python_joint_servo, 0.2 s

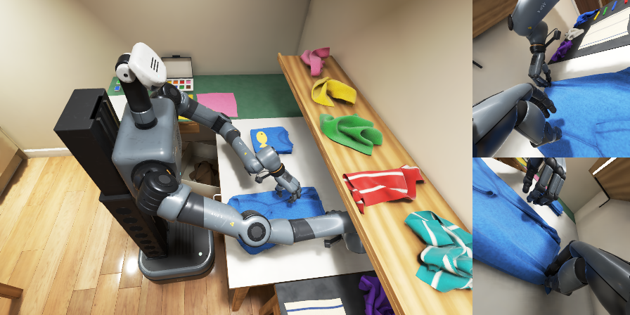R joints 62 34 -32 34 95 -79 -90, 709 -251 823, 14 8 -99, 7 99 9, 0, tips 15 40 123, 24 52 125, 6 53 125, -13 48 121. L joints 47 19 -57 102 23 -73 40, 550 -121 875, 8 -2 -100, -80 59 -8, 28, tips 17 -25 124, 26 -69 125, 6 -70 125, -15 -70 121. Torso joints 604. Base. Camera 230 -573 1721, 13 63 -77, 99 -14 5
right.servo_j([1.081, 0.587, -0.561, 0.587, 1.650, -1.373, -1.572])
right.gripper.move(0.000)
right.move_thumb(0.015, 0.040, 0.123)
right.move_index(0.024, 0.052, 0.125)
right.move_middle(0.006, 0.053, 0.125)
right.move_ring(-0.013, 0.048, 0.121)
left.servo_j([0.814, 0.323, -1.002, 1.772, 0.403, -1.267, 0.701])
left.gripper.move(0.028)
left.move_thumb(0.017, -0.025, 0.124)
left.move_index(0.026, -0.069, 0.125)
left.move_middle(0.006, -0.070, 0.125)
left.move_ring(-0.015, -0.070, 0.121)
torso.move(0.604)
base.move(0.000, 0.000, 0.000)

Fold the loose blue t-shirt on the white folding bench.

right.servo_j([1.080, 0.588, -0.561, 0.588, 1.650, -1.373, -1.572])
right.move_thumb(0.022, 0.079, 0.102)
right.move_index(0.022, 0.029, 0.113)
right.move_middle(0.006, 0.041, 0.118)
right.move_ring(-0.013, 0.047, 0.121)
left.servo_j([0.812, 0.305, -1.037, 1.820, 0.414, -1.277, 0.667])
left.gripper.move(0.029)
left.move_thumb(0.017, -0.024, 0.124)
left.move_index(0.025, -0.069, 0.125)
left.move_middle(0.006, -0.069, 0.125)
